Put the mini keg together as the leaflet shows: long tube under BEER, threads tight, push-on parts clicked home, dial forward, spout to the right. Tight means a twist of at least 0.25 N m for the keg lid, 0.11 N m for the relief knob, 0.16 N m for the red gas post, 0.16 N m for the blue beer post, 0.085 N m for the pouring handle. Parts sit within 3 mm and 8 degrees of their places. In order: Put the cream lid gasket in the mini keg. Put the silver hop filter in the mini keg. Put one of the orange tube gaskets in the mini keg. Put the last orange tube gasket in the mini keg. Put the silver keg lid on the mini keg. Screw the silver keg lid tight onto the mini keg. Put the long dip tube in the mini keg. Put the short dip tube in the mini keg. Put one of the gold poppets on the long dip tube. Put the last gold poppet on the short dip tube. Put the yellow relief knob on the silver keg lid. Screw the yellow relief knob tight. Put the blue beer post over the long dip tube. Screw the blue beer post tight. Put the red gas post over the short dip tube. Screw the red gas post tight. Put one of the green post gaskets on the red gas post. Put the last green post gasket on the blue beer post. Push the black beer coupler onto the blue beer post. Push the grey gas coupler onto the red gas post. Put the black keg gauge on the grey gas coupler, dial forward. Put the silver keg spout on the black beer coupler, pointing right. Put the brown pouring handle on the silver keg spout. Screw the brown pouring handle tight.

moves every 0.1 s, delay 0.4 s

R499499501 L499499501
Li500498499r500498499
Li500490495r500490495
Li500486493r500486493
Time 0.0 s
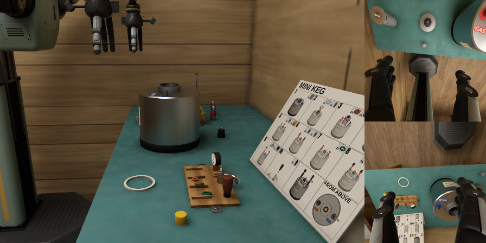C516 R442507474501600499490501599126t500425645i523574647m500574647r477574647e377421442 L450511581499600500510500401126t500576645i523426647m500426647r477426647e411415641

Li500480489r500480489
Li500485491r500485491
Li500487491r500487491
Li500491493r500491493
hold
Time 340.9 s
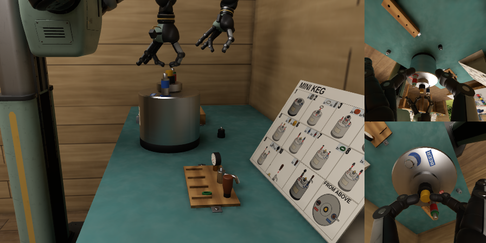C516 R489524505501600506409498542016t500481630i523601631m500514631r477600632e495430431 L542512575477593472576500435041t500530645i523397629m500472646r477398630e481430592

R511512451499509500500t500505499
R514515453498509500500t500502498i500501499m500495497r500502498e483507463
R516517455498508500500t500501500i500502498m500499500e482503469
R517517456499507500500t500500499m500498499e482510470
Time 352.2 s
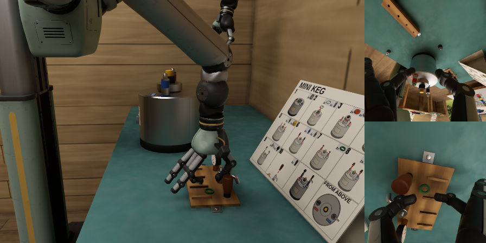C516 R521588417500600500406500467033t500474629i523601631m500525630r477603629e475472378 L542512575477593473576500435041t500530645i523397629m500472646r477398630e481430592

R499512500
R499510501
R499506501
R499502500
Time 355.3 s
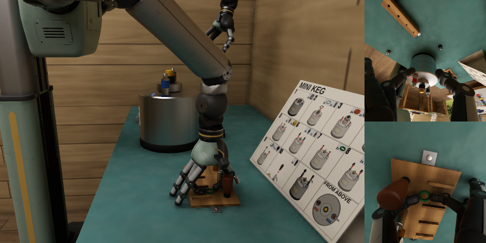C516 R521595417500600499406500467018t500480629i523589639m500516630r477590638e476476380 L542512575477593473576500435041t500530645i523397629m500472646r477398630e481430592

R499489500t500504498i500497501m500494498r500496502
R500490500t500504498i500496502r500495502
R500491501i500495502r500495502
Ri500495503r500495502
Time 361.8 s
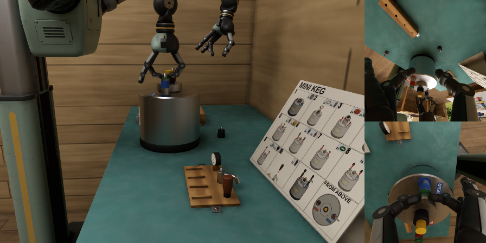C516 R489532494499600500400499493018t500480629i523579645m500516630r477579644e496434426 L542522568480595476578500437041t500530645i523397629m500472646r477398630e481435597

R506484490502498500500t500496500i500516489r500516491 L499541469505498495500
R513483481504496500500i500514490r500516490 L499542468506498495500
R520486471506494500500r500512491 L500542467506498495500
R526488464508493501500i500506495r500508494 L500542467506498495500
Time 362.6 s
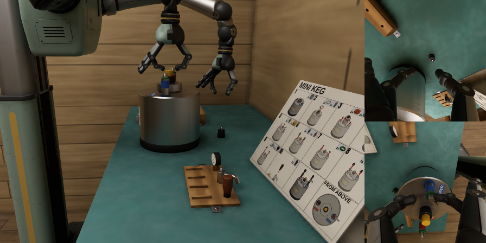C516 R498524483498600509401499484033t500474628i523593637m500524630r477600631e487432406 L543560541494600493581501442041t500530645i523397629m500472646r477398630e492455585

R528489464507492502500 L499519495
R529489463507492502500 L499515499
R529490464507492502500i500504496 L500508501
R529490464507492502500i500504496 L499502501
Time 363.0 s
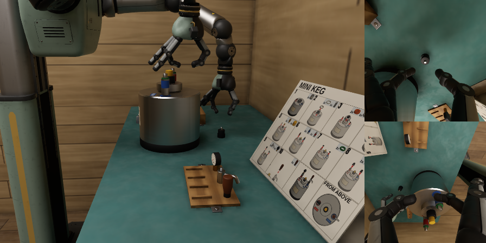C516 R511519466494598521404500472033t500474629i523596635m500524630r477602630e477437388 L543574531499600500583501444041t500530645i523397629m500472646r477398630e495463574

R527490466507493502500
R524490469506493502500e506490511
R517493478504495502500e507486514
R510495488502497501500e507490512
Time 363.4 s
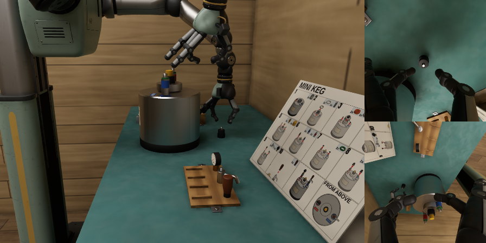C516 R524515449487594531408500461033t500474629i523599633m500524630r477603629e473439383 L543579531499600500583501444041t500530645i523397629m500472646r477398630e495466573

R504498495e505496507
Re503499504
hold
hold
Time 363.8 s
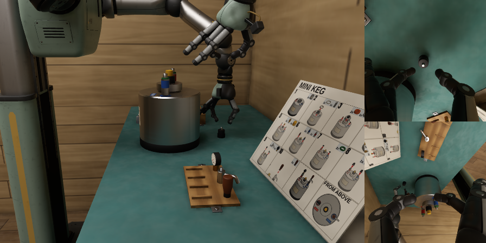C516 R532512439481591536411500454033t500474629i523599633m500524630r477603629e474435387 L543579531499600500583500444041t500530645i523397629m500472646r477398630e495466573

hold
hold
R498499502
R498499503 L500499501
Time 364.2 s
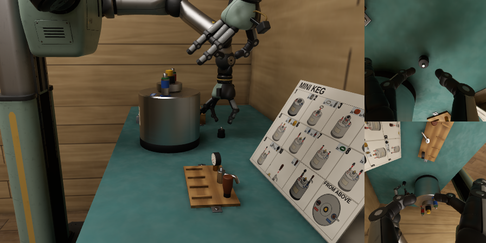C516 R532512438481591536411500454033t500474629i523599633m500524630r477603629e474435387 L543579531499600500583500444041t500530645i523397629m500472646r477398630e495466573

hold
hold
hold
L497505502
L495512503
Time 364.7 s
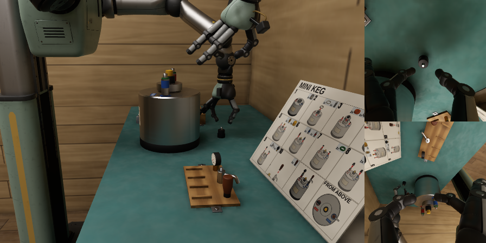C516 R532512439481591536411500454033t500474629i523599633m500524630r477603629e474434387 L543579531499600500583500444041t500530645i523397629m500472646r477398630e495466573

L495518503
L497521502
L498519501
L499513500
L499506500
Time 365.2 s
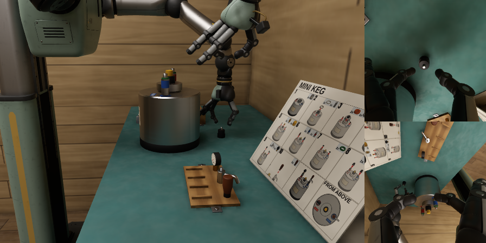C516 R532512439481591536411500454033t500474629i523599633m500524630r477603629e474435387 L542584532499600500583501444041t500530645i523397629m500472646r477398630e495469573

L499501501
hold
Lt500497500m500502500
Lt500496500m500504500
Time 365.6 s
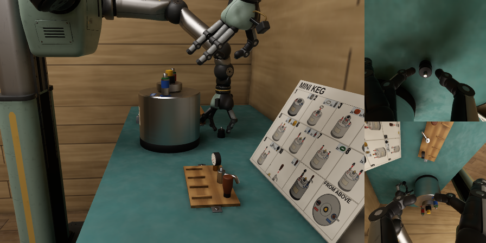C516 R532512438481591536411500454033t500474629i523599633m500524630r477603629e474435387 L542590532499600500583501444041t500530645i523397629m500472646r477398630e495474571

Lt500496500
Lt500496500m500504500
Lt500496500m500504500
Lt500496501m500504501
Lt500496501m500504501
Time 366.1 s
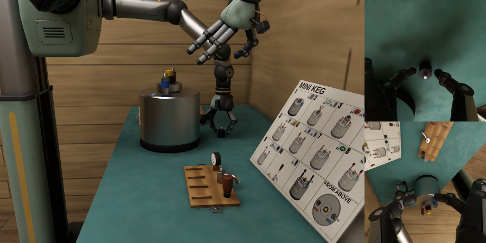C516 R532512438481591536411500454033t500474629i523599633m500524630r477603629e474435387 L542590532499600500583500444034t500527645i523397629m500475646r477398630e495474571

Lt500495500m500504500
Lt500494500m500505500
Lt500495498m500507498
Lt500487495i500505504m500521492r500504503
Lt500478490i500506505m500534483r500506505
Lt500476489i500506505m500537480r500506505
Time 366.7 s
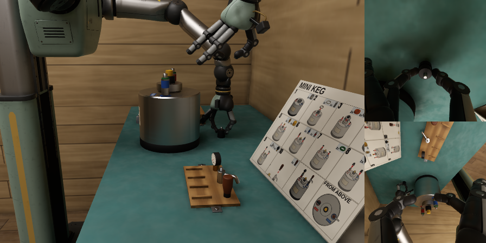C516 R532512439481591536411500454033t500474629i523599633m500524630r477603629e474435387 L542590532499600500583500444025t500522645i523397629m500479647r477398630e495474571

Lt500475489i500506505m500537480r500506505
Li500506505r500506505
Lt500476489i500507505r500507505
Li500507504r500507504
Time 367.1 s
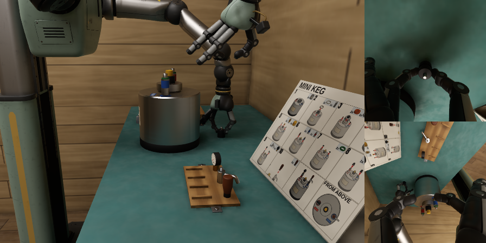C516 R532512439481591536411500454033t500474629i523599633m500524630r477603629e474435387 L542590532499600500583500444021t500520644i523403634m500481646r477403634e495474571

Li500507504r500505503
L498496501i500507504r500506503
L498490501i500507504r500507504
L499486501i500507504
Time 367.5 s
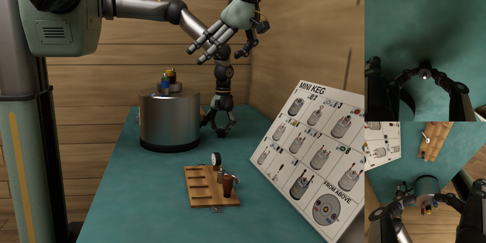C516 R532512439481591536411500454033t500474629i523599633m500524630r477603629e474435387 L542590532499600500583500444021t500520644i523410639m500481646r477411639e495474571

L499484501m500537479r500505503
L499488500
hold
hold
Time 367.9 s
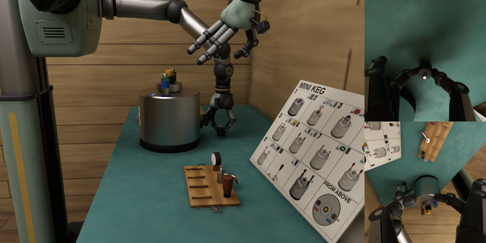C516 R532512439481591536411500454033t500474629i523599633m500524630r477603629e474435387 L542586532500600500583500444021t500520644i523419644m500481646r477418644e495472572

hold
L498492501
L498483501
L499470501
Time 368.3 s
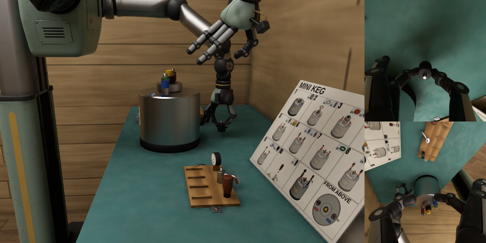C516 R532512438481591536411500454033t500474629i523599633m500524630r477603629e474435387 L542584531499600500583500444021t500520644i523421645m500481646r477420645e495470573

L499459501
L498452501
L497449500
L495448498e494468504
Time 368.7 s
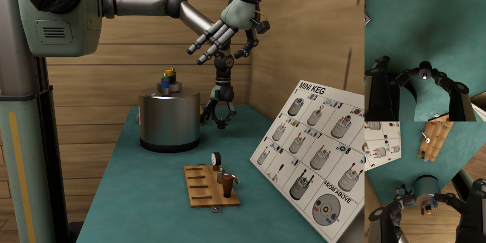C516 R532512439481591536411500454033t500474629i523599633m500524630r477603629e474435387 L542577532500600500583500444021t500520644i523421645m500481646r477421645e495465575

L491449495e493467502
L486452492
L481454489500499500500
L476457485500494501500
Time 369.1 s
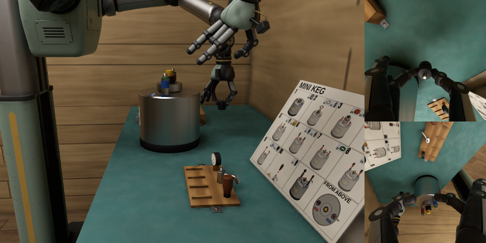C516 R532512439481591536411500454033t500474629i523599633m500524630r477603629e474435387 L541553531500600500583500444021t500520644i523421645m500481646r477421645e493451579

L472461482499488501500e491475497
L468467479499484501500e490474494
L465471477500483502500e491476492
L462476475500484502500e492479490
